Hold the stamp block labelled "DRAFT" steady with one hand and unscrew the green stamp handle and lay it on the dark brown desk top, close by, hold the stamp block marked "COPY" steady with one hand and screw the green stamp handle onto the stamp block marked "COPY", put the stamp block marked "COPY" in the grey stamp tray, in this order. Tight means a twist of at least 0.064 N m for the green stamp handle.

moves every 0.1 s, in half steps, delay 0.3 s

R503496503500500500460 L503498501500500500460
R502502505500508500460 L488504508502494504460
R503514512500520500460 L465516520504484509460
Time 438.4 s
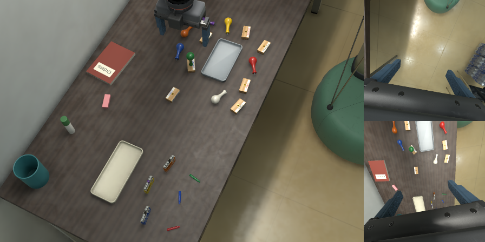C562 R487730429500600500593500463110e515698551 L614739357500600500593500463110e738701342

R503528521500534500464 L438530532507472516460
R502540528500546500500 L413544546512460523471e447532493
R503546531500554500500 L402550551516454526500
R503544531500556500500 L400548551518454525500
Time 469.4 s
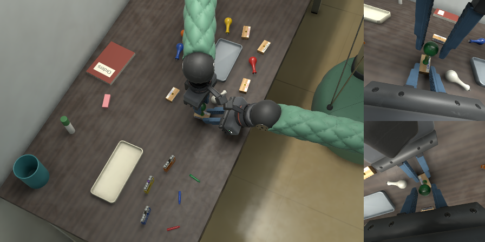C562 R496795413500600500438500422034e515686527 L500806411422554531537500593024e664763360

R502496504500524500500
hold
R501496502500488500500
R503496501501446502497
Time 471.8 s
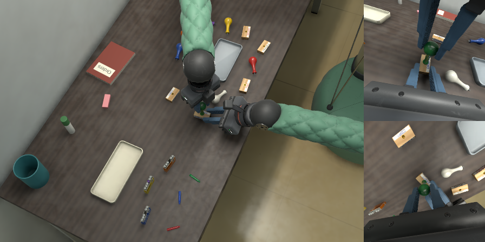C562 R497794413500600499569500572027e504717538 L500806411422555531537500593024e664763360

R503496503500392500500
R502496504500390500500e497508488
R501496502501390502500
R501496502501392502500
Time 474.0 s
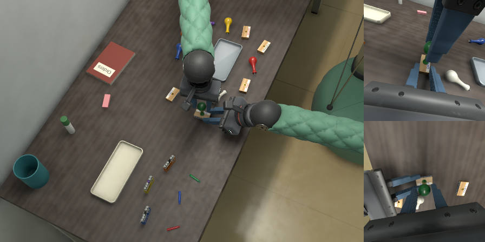C562 R497794413500600500404500530034e503725538 L500806411422554531537500593024e664763360

R503496503501612502500e500490485
R503496503500610500500
R503496501500608500500
R503494501500608500500
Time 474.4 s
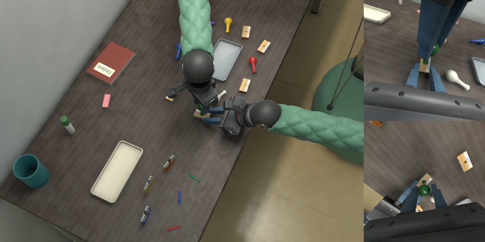C562 R496794412500600500450500587034e503723538 L500806411422554531537500593024e664763360

R503496503500610500500
R503498503500610500500
R501496502500610500500
R501496502500608500500e502482484
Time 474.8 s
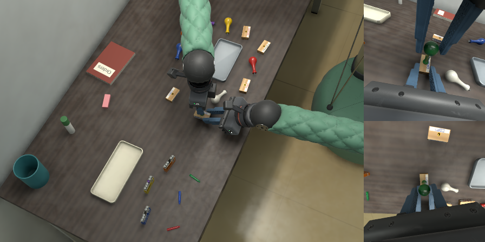C562 R496794412500600500529500596034e504721538 L500806411422554531537500593024e664763360

R503494501500610500500e506464480
R503496503500610500500e512442473
R503494503500610500500
R503494503500612500500
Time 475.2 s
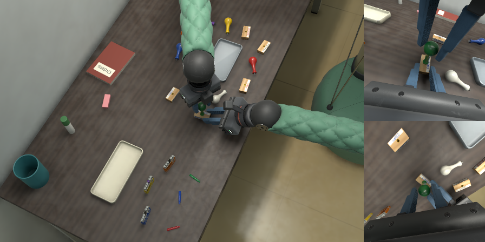C562 R496794413500600500584500554034e504718538 L500806411422554531537500593024e664763360

R501496502500614500500
R501496502500612500500
R503496503500614500500
R503496503500614500500
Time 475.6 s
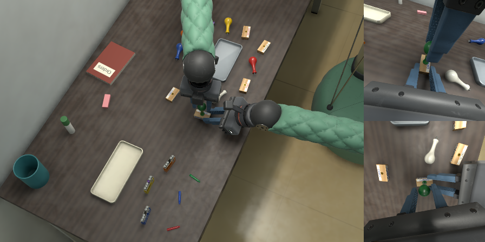C562 R497794413500600500594500465034e507708536 L500806411422554531537500593024e664763360

R503496501500612500500e513458470
R503496501498614501500
R503494501498616501500
R503494501500616500500
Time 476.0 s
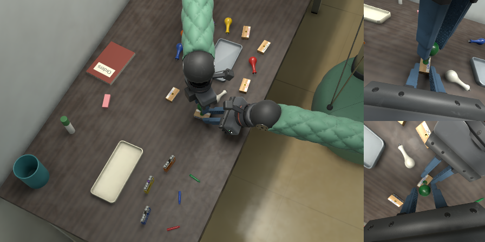C562 R496794413500600500537500407034e509701533 L500806411422554531537500593024e664763360

R503496501500614500500e518452457
R503496501500614500500
R503496501500618500491
R503496503500586500500
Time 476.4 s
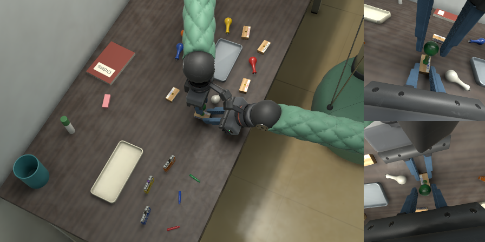C562 R496794413500600500455500411034e513691529 L500806411422554531537500593024e664763360

R503494501500542500500
hold
R501496502
R503496503498468501497e487522495
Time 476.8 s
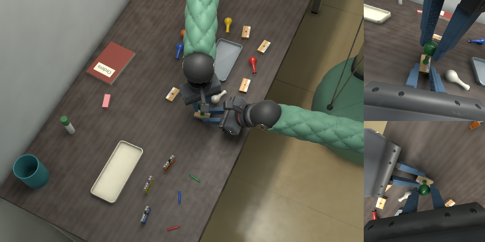C562 R497794413500600500405500469027e519679523 L500806411422554531537500593024e664763360

R503494503498422501500
R503494503500390500500
R501496502500386500500
R503496501500386500500e469560509
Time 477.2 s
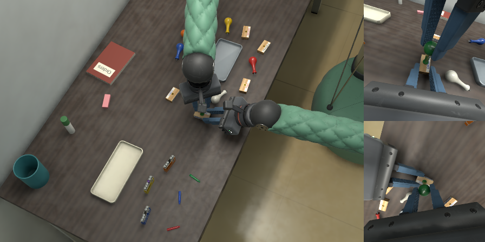C562 R496794413500600500406500465027e519679524 L500806411422554531537500593024e664763360

R503496501500386500500
R504494500501384502500
R503496503500386500500
R503494503500386500500
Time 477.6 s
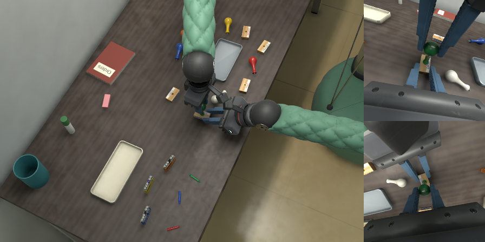C562 R496794413500600500461500408027e513692530 L500806411422554531537500593024e664763360

R503496503500386500500
R503496501500386500500
R503496501500384500500
R503494503500386500500
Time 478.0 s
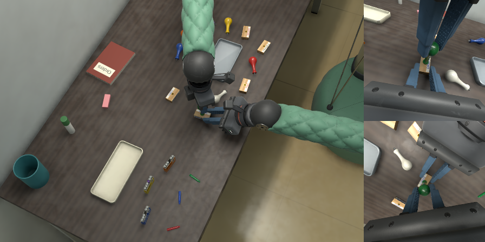C562 R496794413500600500534500406027e509702534 L500806411422555531537500593024e664763360

R503494503500386500500
R503496503500388500500
R503496503500386500500e491526491
R503496503500388500500e488544497
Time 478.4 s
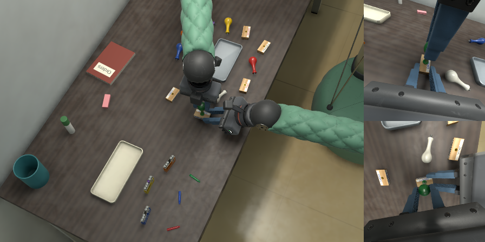C562 R496794413500600500597500474027e506710536 L500806411422555531537500593024e664763360

R501494502500390500500
R501496502500390500500
R503496503501392502500e496508486
R503496503501392502500
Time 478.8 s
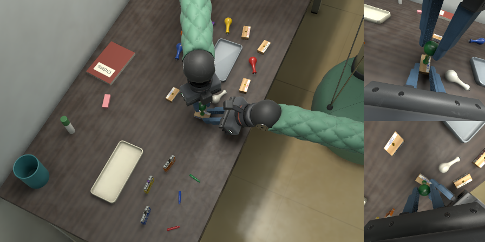C562 R497794413500600500585500553027e504718538 L500806411422555531537500593024e664763360

R503494503500392500500
R502494504500392500500
R502496504500390500500
R503496501500390500500
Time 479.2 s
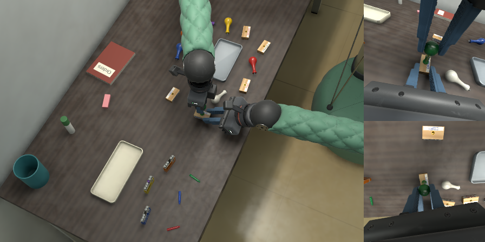C562 R497794413500600500529500596027e503722538 L500806411422554531537500593024e664763360

R503494501501390502500e497502488
R503494501501392502500
R503496503500394500500
R503496503500430500500
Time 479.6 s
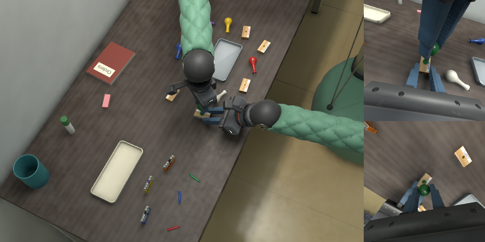C562 R496794413500600500442500582027e503723539 L500806411422555531537500593024e664763360

R502496504500470500500
hold
hold
R503496501500500500507
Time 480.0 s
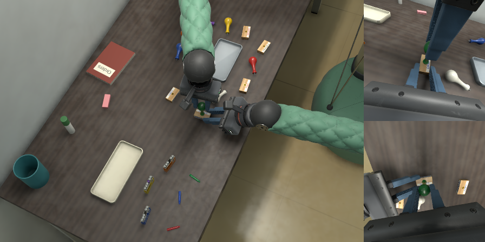C562 R497794413500600500403500526027e503725539 L500806411422555531537500593024e664763360

hold
hold
hold
R503494503500504500500
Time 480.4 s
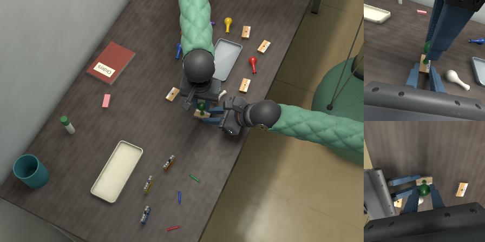C562 R496794413500600500403500522033e503725539 L500806411422555531537500593024e664763360

R503496503500538500500
R503496501500578500500e499492487
R503496501500600500500
R503496501500610500500
R503496503500608500500
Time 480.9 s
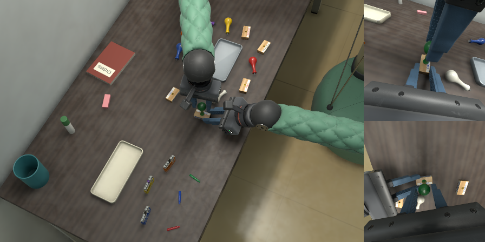C562 R497794413500600500406500534034e503725539 L500806411422554531537500593024e664763360

R502496504500608500500
R501496502500610500500
R503496501500608500500e501486487
R503496501500610500500
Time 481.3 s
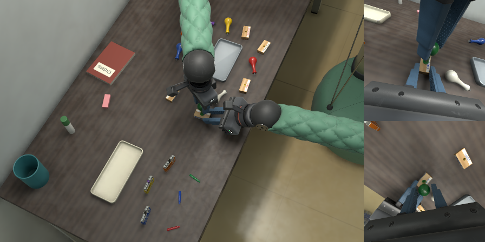C562 R497794413500600500455500590034e503723538 L500806411422554531537500593024e664763360

R503496503500608500500
R503494503500610500500
R503494501500610500500e501484482
R503496501500608500500
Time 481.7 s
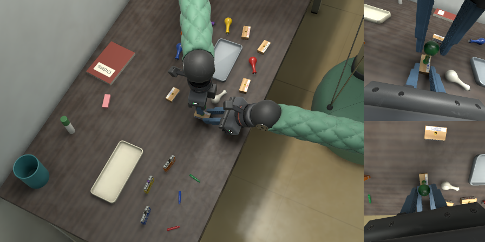C562 R496794413500600500534500594034e504721538 L500806411422554531537500593024e664763360

R502498504500606500500
R503496503500610500500e510448478
R503496501500612500500e514436472
R503494501500614500500
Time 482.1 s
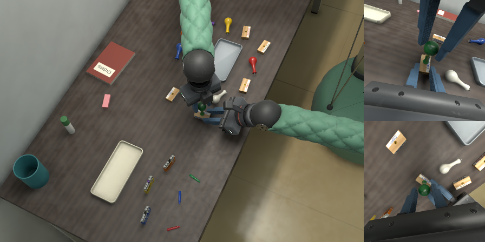C562 R497794413500600500592500540034e504719538 L500806411422554531537500593024e664763360

R502496504500614500500
R501496502500616500500
R503496501500614500500
R503496501500612500500
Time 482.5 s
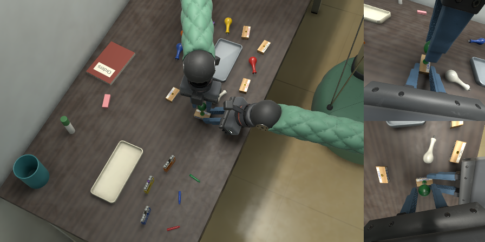C562 R497794413500600500592500461034e506709536 L500806411422554531537500593024e664763360

R503496503500616500500
R503496503498616501500e514458472
R503496503500612500500
R503494501500614500500
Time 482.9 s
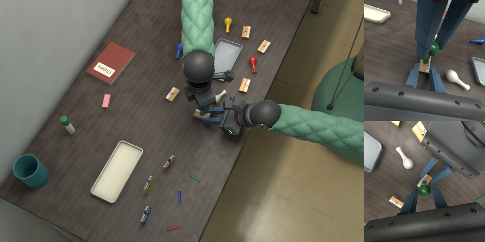C562 R496794413500600500531500405034e509702534 L500806411422554531537500593024e664763360

R503496501500616500500
R503496501500616500500
R501496502500614500491e522450455
R501494502498574501500
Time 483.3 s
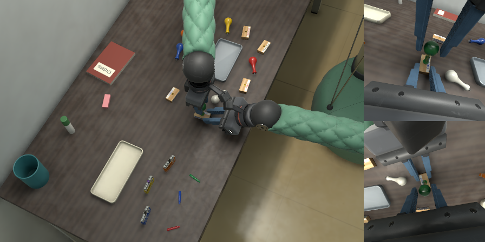C562 R497794413500600500449500414034e513692530 L500806411422554531537500593024e664763360

R503494501499530503500
hold
R503496503500494500500
R503496501500456500497
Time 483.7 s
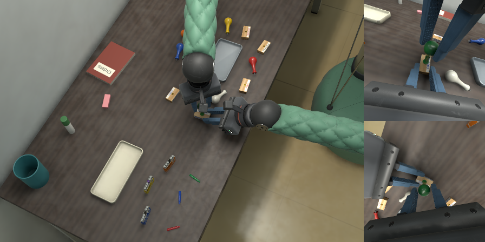C562 R496794413500600500404500471027e518681525 L500806411422554531537500593024e664763360

R503496501500410500500
R503496501500386500500
R503496503500386500500
R503496503500384500500
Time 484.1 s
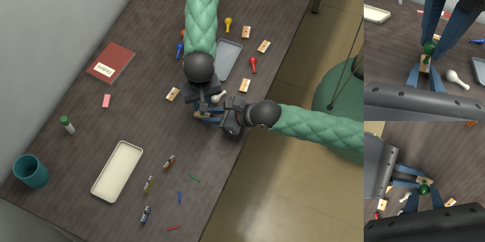C562 R496794413500600500408500461027e517682526 L500806411422554531537500593024e664763360

R503496501502386499500e478548501
R503496501502388499500
R504496500500388500500
R503496503500386500500
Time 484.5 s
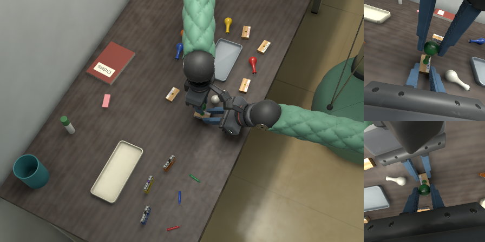C562 R496794413500600500458499409027e511696532 L500806411422554531537500593024e664763360

R503496503500388500500
R503496503500386500500
R503496503500384500500
R503496503500384500500
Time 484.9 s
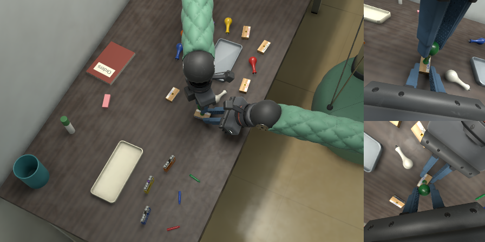C562 R496794413500600500550500413027e508705535 L500806411422554531537500593024e664763360

R503496503500386500500
R503496503502384499500e488534492
R503496503502388499500e486544493
R502496504500390500500
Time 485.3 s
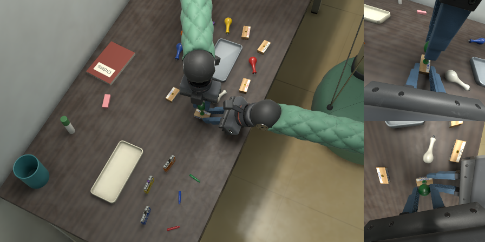C562 R496794413500600500598500479027e506712537 L500806411422555531537500593024e664763360

R503496503500390500500
R503496501500390500500
R503496501500390500500
R503496503500394500500
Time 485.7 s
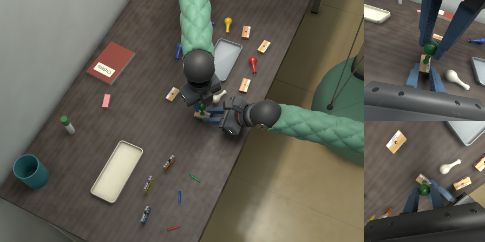C562 R496794413500600500581500558027e504720538 L500806411422555531537500593024e664763360

R503496503500390500500e497506488
R503496503500392500500
R502496504501390502500
R502496504501390502500
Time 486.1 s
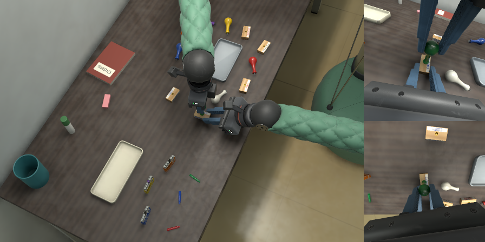C562 R496794413500600500513500599027e503722538 L500806411422554531537500593024e664763360

R503496501500390500500
R503496501500394500500e496506486
R503496501500402500500
R503496503500438500500
